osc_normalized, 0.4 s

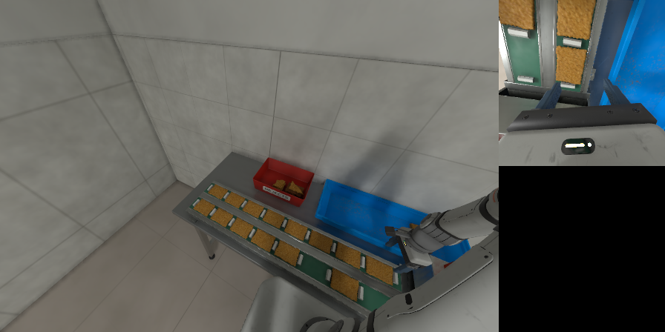R 446 -172 122, -1 0 -100, 97 25 -1, 82. Base. Head 29 44. Camera -5 191 792, 63 36 -69, 49 -87 0

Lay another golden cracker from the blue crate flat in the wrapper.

[0.383, 0.013, 0.015, 0.001, -0.004, 0.439, -0.50, 0.000, 0.000, 0.000, 0.000, 0.000]
